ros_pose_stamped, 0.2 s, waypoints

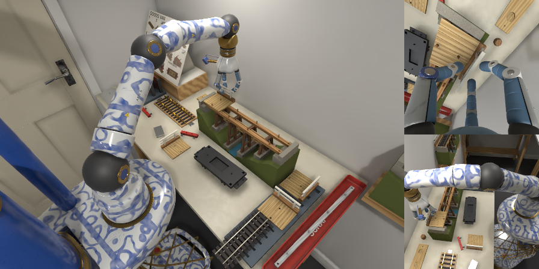R 638 45 206, -8 0 -100, 98 -18 -8, 35, tips 0 -26 146, 22 12 146, -22 13 146. Base. Camera -23 -452 778, 49 51 -71, 64 -76 -10
pose: {position: {x: 0.6381, y: 0.0448, z: 0.2064}, orientation: {x: -0.767, y: -0.641, z: 0.030, w: 0.026}}
gripper: {position: 0.0349}
thumb: {thumb_x: 0.0000, thumb_y: -0.0255, thumb_z: 0.1460}
index: {index_x: 0.0221, index_y: 0.0124, index_z: 0.1464}
middle: {middle_x: -0.0221, middle_y: 0.0126, middle_z: 0.1464}
base: {forward: 0.0000, left: 0.0000, turn_left: 0.000}

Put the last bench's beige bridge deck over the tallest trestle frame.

pose: {position: {x: 0.6355, y: 0.0459, z: 0.2408}, orientation: {x: -0.763, y: -0.646, z: 0.016, w: 0.009}}
gripper: {position: 0.0356}
thumb: {thumb_x: 0.0000, thumb_y: -0.0254, thumb_z: 0.1470}
index: {index_x: 0.0224, index_y: 0.0127, index_z: 0.1467}
middle: {middle_x: -0.0224, middle_y: 0.0132, middle_z: 0.1467}
base: {forward: -0.0002, left: -0.0001, turn_left: 0.000}
